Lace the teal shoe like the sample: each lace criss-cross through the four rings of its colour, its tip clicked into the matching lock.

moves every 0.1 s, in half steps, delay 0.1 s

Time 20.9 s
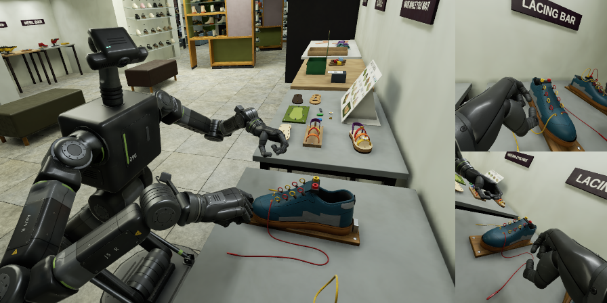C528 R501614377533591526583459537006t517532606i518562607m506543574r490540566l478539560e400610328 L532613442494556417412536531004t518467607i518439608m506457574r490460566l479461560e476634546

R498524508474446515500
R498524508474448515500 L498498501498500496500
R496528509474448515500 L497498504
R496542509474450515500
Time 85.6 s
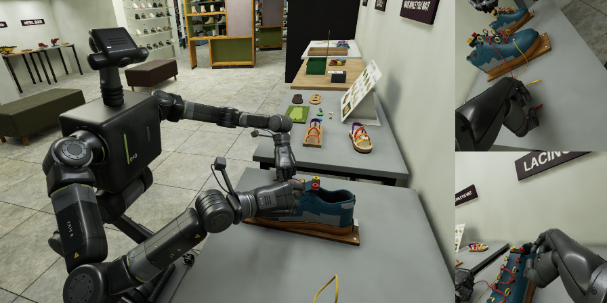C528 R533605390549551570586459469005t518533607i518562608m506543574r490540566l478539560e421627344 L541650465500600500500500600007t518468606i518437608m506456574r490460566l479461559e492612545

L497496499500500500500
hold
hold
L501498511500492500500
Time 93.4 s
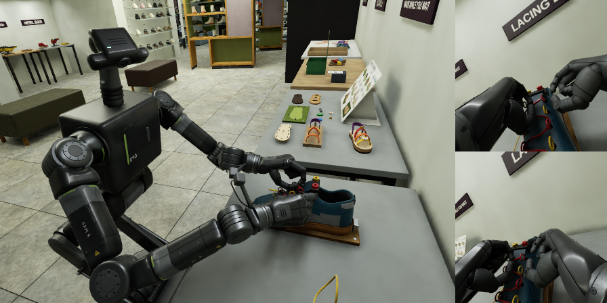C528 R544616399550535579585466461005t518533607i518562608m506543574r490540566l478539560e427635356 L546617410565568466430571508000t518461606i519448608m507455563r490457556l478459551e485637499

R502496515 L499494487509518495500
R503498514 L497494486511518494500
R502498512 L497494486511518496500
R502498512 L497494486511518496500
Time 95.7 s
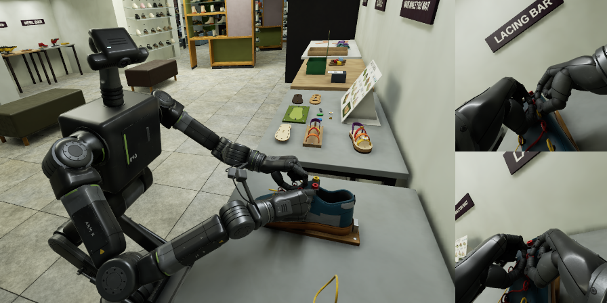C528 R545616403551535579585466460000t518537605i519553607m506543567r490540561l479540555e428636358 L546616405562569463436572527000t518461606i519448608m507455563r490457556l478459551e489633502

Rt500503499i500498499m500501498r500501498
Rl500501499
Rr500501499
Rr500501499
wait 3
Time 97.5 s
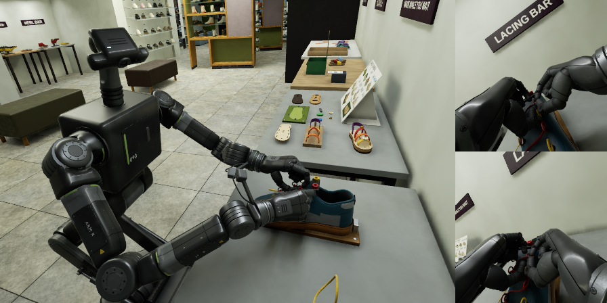C528 R545616403550535579585466460000t517537605i519553607m506544565r490542558l479541553e428636358 L546616405562569463436572527005t518467607i518438608m506457573r490460566l478461558e489633502

R490498482497500499500 L487478509m500500501e508490507
R482494464495500498500 L482466517497502504500
R476486452488500500500 L483466523493506508500
R468478442482498501500 L492470532487512514500
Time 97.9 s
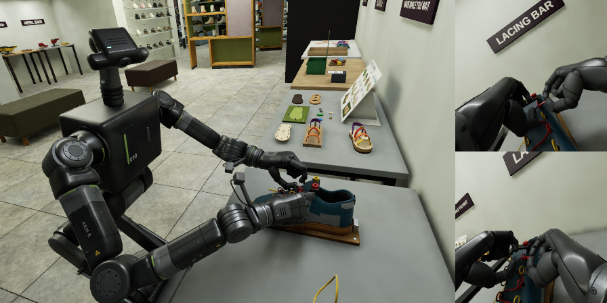C528 R542615396551537578585465461000t517537605i519553607m506544565r490542558l479541553e425634353 L543611408559570461434571527005t518468607i518439608m506457574r490460566l478461559e490631504

R462470434475496500500 L502478540479518521500
R455458431466494500500 L508484548474522528500
R453442435459492500500e469430432 L513488552470524533500
R448428444452492499500t501503499i501497499l500500499 L514488554469526535500
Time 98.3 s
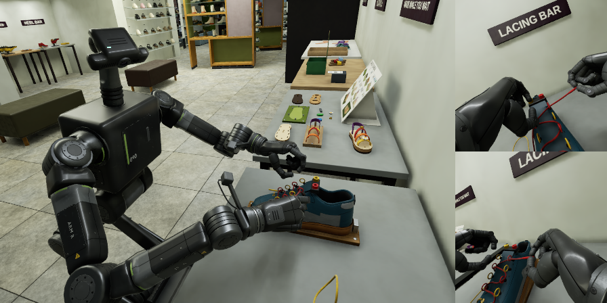C528 R534608383548553570586458473000t517537605i519553607m506544565r490542558l479541553e419624341 L544608415541571443427563526005t518468607i518439608m506457574r490460566l478461559e491630516

R447418449447492499500t501504498i501496498m500500499r500501499 L514488554467526536500
R445412458445490500500t501505498i501495498m500501498r500501498 L514490554467528536500
R446408459444490501500t501506497i501495497l500500499 L515492551467528536500
R445408462443490500500t501507497i501494497 L517494548467526536500
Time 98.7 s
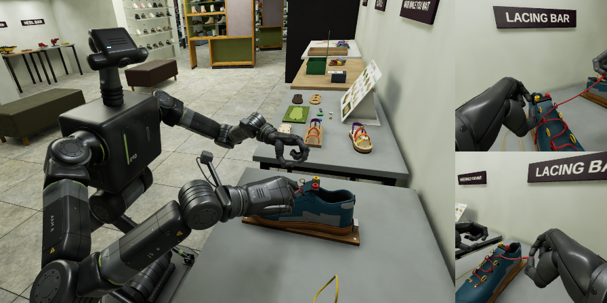C528 R524593373545575549587452494000t518537606i520552607m506545564r490543557l478541552e416609332 L546607424512563423418550528005t518468607i518439608m506457574r490460566l478461559e490627531

R446410461443490500500i501494496m500500499l500501499 L519498538468522538500
R449416462450492500500t501508497i500493496 L523508526469518540500
R451424461459494500500t501505498i500495498 L528518510471514543500
R455432463470494500500t501503499i501497499 L530528497473510547500
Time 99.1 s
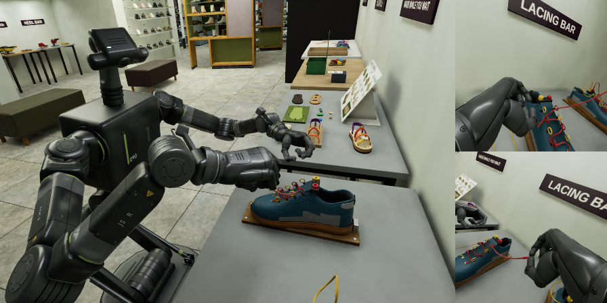C528 R514578364543587523587453515000t517537606i519552608m506545563r490543556l478542551e415596328 L550608429487546412411533530005t518468607i518439608m506457574r490460566l478461559e490624537

R460442460484496500500m500500501l501499501 L532532487475510550500
R470460471494498501500m500499502r500500501 L532536484477508549500
R483478482i500497498 L534538483477508549500
L525530486482506537500
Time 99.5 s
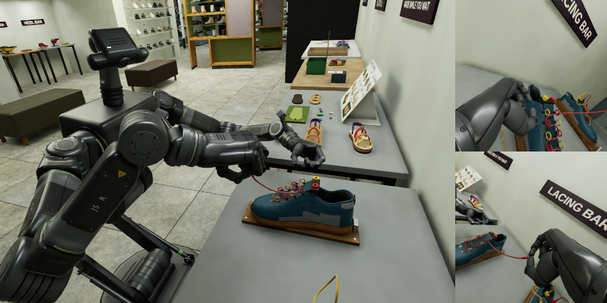C528 R508570358542589517587455521000t518537606i520552608m506544564r490543557l479541552e412591326 L556614426470524408406507532005t518468607i518439608m506457574r490460566l478461559e490627529

L512516493489504522500
hold
hold
hold
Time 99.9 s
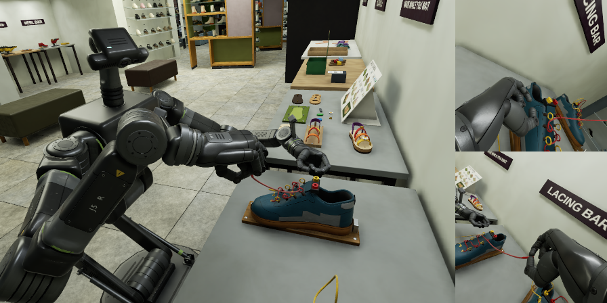C528 R508569358542589517587455521000t518537606i519552608m506544565r490543557l479541552e412591326 L557616425466517407406500534005t518468607i518439608m506457574r490460566l478461559e491629525

hold
hold
R509540509479498500500
R521584513459494500500
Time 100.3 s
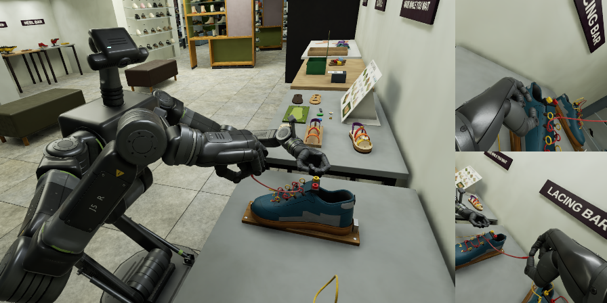C528 R508571358542589514587455522000t518537606i519552608m506544565r490543557l479541552e412591326 L557616425467517407406500534005t518468607i518439608m506457574r490460566l478461559e491629525

R529614519444490499500
R528612517443490500500
R526614518440490499500e504524507
R526612518440492499500
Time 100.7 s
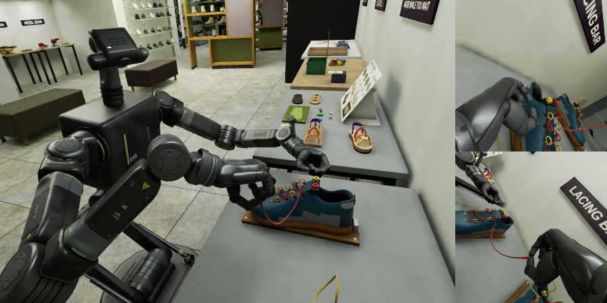C528 R514594360542589483585468542000t518537606i519552608m506544565r490543557l479541552e413597327 L557616425467517407406500534005t518468607i518439608m506457574r490460566l478461559e491628525

R525614516443492500500
R525616516443490500500 L498498501
R525616516444490499500
R521612521447492499500
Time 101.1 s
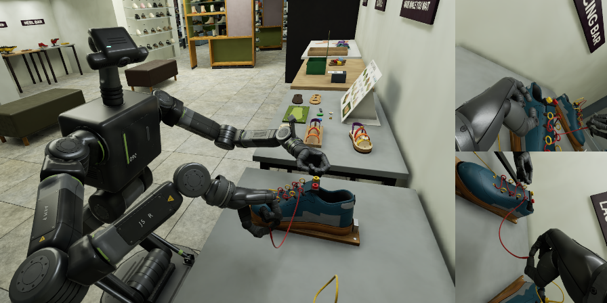C528 R520616361545576453581487557000t518537606i519552608m506544565r490543557l479541552e416604330 L557616425467517407406500534005t518468607i518439608m506457574r490460566l478461559e490628525

R503606530459494500500
R485598543472496499500
R466586555486498499500
R456572561
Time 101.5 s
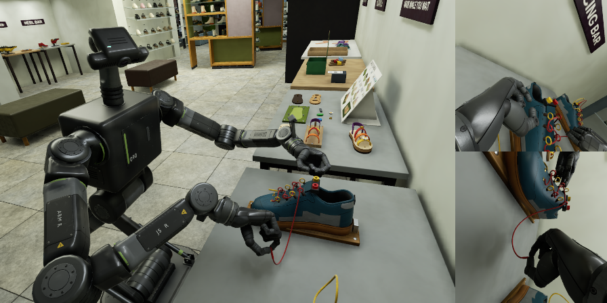C528 R518636368546565439580500560000t518537606i519552608m506544565r490543557l479541552e416614335 L557616425467517407406500534005t518468607i518439608m506457574r490460566l478461559e490628525

R455552559497500499500
R460538552e497528511
R467522543l500500501
R473514533
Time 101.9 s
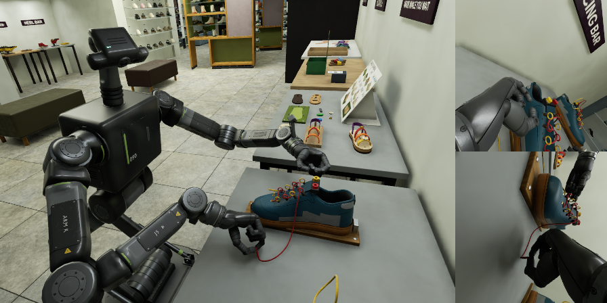C528 R510645378547564439580500561000t518537606i519552608m506544565r490543557l478541552e415620337 L557616425467517407406500534005t518468607i518439608m506457574r490460566l478461559e491629525

R484506520
Rr499500501
hold
R498498501
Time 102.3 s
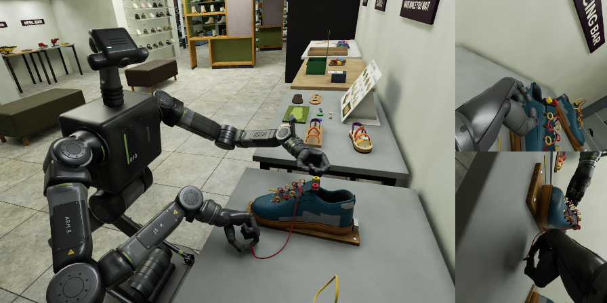C528 R509646381547564439580500560000t518537606i519552608m506544565r490543558l478541553e415622338 L557616425467517407406500534005t518468607i518439608m506457574r490460566l478461559e491628525

hold
hold
R499498498503500501500t500501499i500499499
R499498498507500505500t500499500i500501500
R500500496519500514500
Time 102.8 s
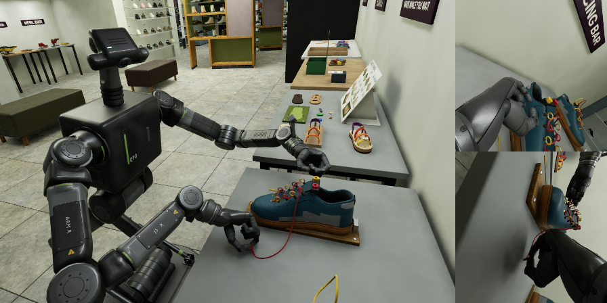C528 R508646381546565439580500560000t518537606i519553608m506544565r489543558l478541553e415621338 L557616425467517407406500534005t518468607i518439608m506457574r490460566l478461559e491629525

R503500494532500526500t500498500i500502500
R504500491543500533500t500497500i499503500
R506502490551500538500t500494501i499508500m500500502r500499502l500500501
R506504490554500539500t500496500m500501504r500500503
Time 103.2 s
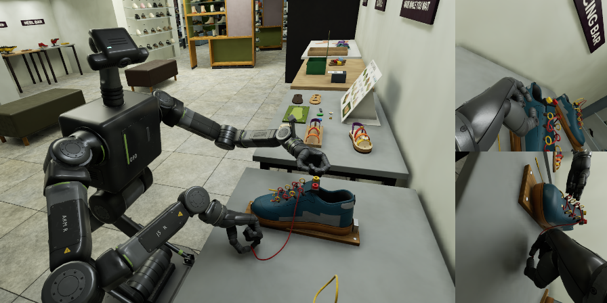C528 R509647380533584456580500560000t518534606i519555608m506544565r489543558l478541553e416617335 L557616425467517407406500534005t518468607i518439608m506457574r490460566l478461559e491629525

R506504490554500539500t500498500i499505500m500500504r500498505l501497503
R504506491552500540500m500500506r500499504l501498503
R504504491551500538500i500501500m500500502r500498503l500499502
R503502496535500526500m500500502r500500502l500500502
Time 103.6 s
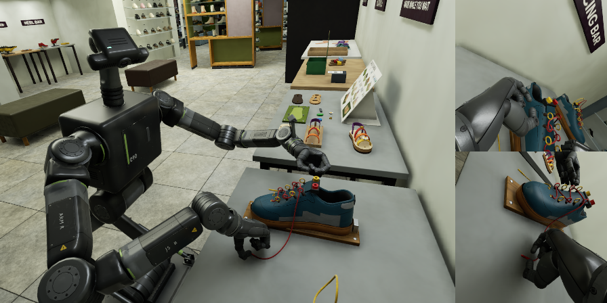C528 R509649379508599489580500560006t518531606i518562608m506544570r490541563l479539556e419614335 L557616425467517407406500534005t518468607i518439608m506457574r490460566l478461559e491629525

R500498500517500511500m500500502r500500502
Rl501500502
Rm500500502l501500502
Rm500500502
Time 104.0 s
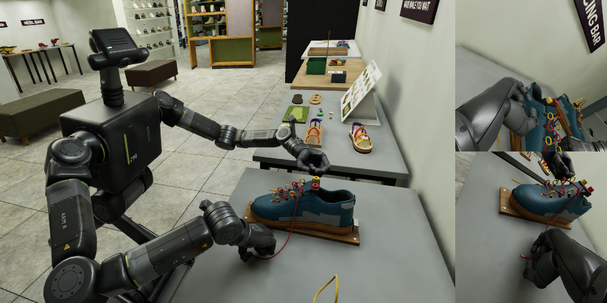C528 R509650379500600501580500561007t518531606i518562608m506544572r490541565l479539558e420614336 L557616425467517407406500534005t518468607i518439608m506457574r490460566l478461559e491629525

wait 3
R498498501
R497500499
hold
hold
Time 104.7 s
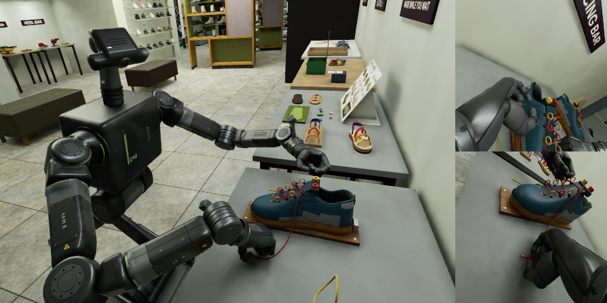C528 R509650379500600500580500560007t518531606i518562608m506544574r490541566l479539559e420614336 L557616425467517407406500534005t518468607i518439608m506457574r490460566l478461559e491629525

hold
R502498499500482500500
R503500496500466500500
R503504496500466500500
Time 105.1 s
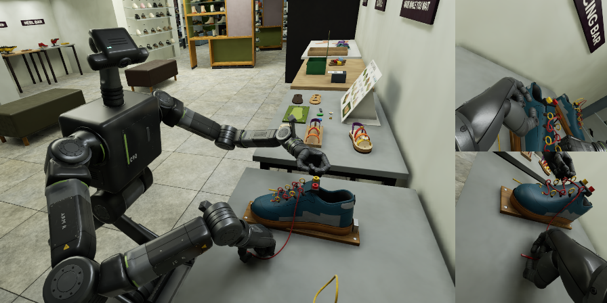C528 R509650379500600500575500566007t518531606i518562608m506544574r490541566l479539559e421614336 L557616425467517407406500534005t518468607i518439608m506457574r490460566l478461559e491629525

R501506497500480500500
R498504501
R498500501500498500500
hold
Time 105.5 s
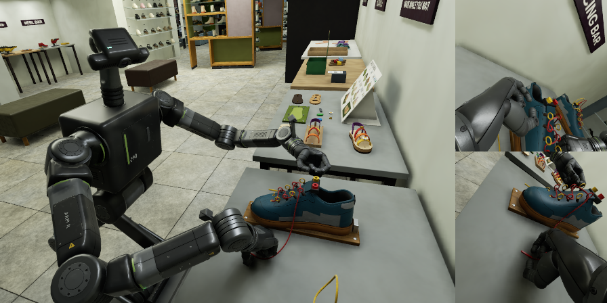C528 R510651378500600500566500575006t518531606i518562608m506544574r490541566l479539559e422614337 L557616425467517407406500534005t518468607i518439608m506457574r490460566l478461559e491629525

hold
Rt500503500i500497500
Rt500505500i500495500
hold
Ri501495500
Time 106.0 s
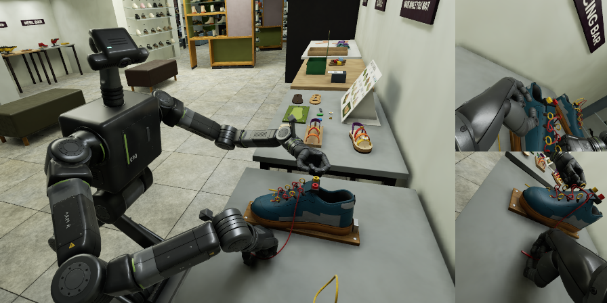C528 R510651378500600501566500575001t518535606i518558608m506544574r490541566l479539559e423614337 L557616425467517407406500534005t518468607i518439608m506457574r490460566l478461559e491629525

Ri501495500
Rt500501500
Rt500502500i500496500
Rt500503500i500497500
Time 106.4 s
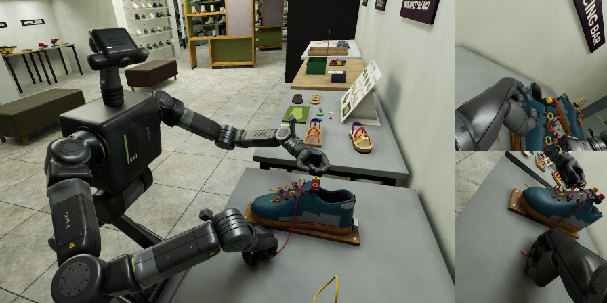C528 R510651378500600501566500575000t518537606i519553607m506544574r490541566l479539559e423614337 L557616425467517407406500534005t518468607i518439608m506457574r490460566l478461559e491629525

R498500501t500504500
Rt500501499
Rt501504497i501496498m500500498r500500499l500500499
Rt500506496i501494496m500500497r500500497l501500497
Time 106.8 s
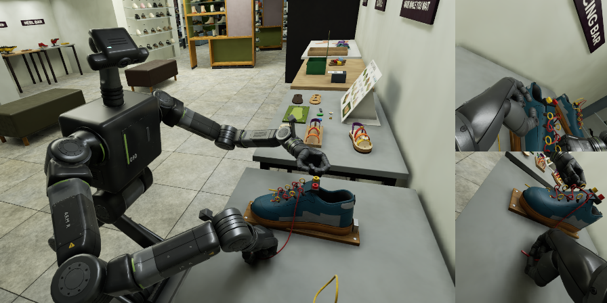C528 R510651378500600501566500575000t518538606i519553608m507544574r490541566l479539559e423614337 L557616425467517407406500534005t518468607i518439608m506457574r490460566l478461559e491629525

Ri501494497m500500497
Rt500506497i501494497m500500497r500500497l501501497
Rm500500497r500500497l501500497
Rm500500497
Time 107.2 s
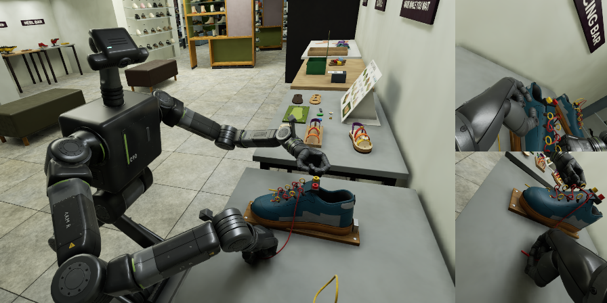C528 R510651378500600501566500575000t518539606i519552608m507544570r490541562l479539555e423614337 L557616425467517407406500534005t518468607i518439608m506457574r490460566l478461559e491629525

Rm500500497r500500497l500500498
hold
R500494500497500499500t501509495i502491495m500500497r500501497l500501498
R500484500496498497500t501510495i502490494m500500497 L500498500502500499500
R509466500495496491500t501511494m500500497r500501498
